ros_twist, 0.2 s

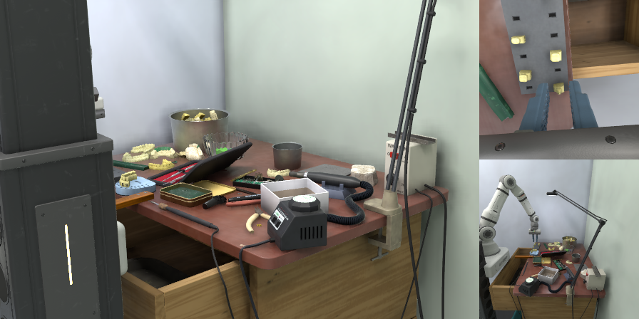R 387 -278 56, 0 0 -100, -8 100 0, 21. Base. Camera -1098 339 469, 78 -56 -27, -58 -81 -2

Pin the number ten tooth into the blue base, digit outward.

twist: {linear: {x: 0.001, y: -0.004, z: -0.047}, angular: {x: 0.00, y: 0.00, z: 0.00}}
gripper: {position: 0.021}
cmd_vel: {linear: {x: 0.000, y: 0.000}, angular: {z: 0.00}}
